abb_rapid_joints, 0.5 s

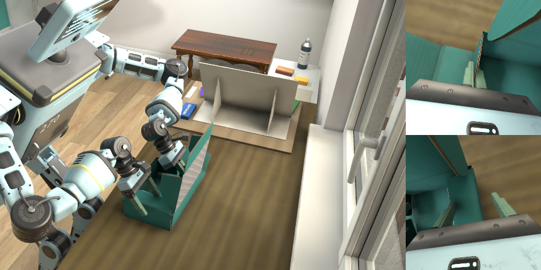R joints 93 34 -75 122 38 -95 79, 511 -114 84, 53 1 -85, 0 -100 -1, 82. L joints 106 34 -102 115 29 -77 94, 544 121 29, 64 0 -77, 0 -100 0, 2. Torso joints 355. Base. Camera 951 -975 1002, -26 79 -56, 93 35 7
T_ROB_R: MoveAbsJ [92.9,33.9,-75.4,121.7,37.6,-94.5,78.8], vmax, fine, tool0;
T_ROB_R: g_MoveTo 81.5;
T_ROB_L: MoveAbsJ [106.1,34.2,-102.1,115.0,29.0,-76.6,94.0], vmax, fine, tool0;
T_ROB_L: g_MoveTo 2.2;
Set_torso [355.0];
Set_base [0.0,0.0,0.0];

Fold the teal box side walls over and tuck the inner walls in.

T_ROB_R: MoveAbsJ [89.8,33.7,-79.1,119.0,32.5,-90.1,79.9], vmax, fine, tool0;
T_ROB_R: g_MoveTo 44.3;
T_ROB_L: MoveAbsJ [105.4,34.1,-102.8,115.3,26.0,-76.7,95.3], vmax, fine, tool0;
T_ROB_L: g_MoveTo 0.0;
Set_base [0.1,0.0,0.0];
